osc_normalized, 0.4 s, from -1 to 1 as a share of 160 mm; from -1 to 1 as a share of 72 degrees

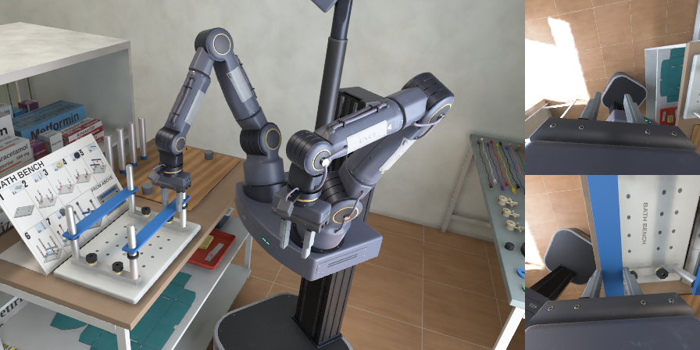R 379 -185 880, -1 0 -100, 63 -77 0, 37. L 296 339 1063, 0 0 -100, 43 -90 0, 42. Base. Camera 765 898 1618, -48 -74 -47, -86 51 8

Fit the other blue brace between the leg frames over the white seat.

[0.001, 0.000, -0.098, 0.000, 0.000, 0.000, 1.00, 0.002, 0.001, -0.001, 0.000, 0.000, 0.000, 0.24, 0.000, 0.000, 0.000]
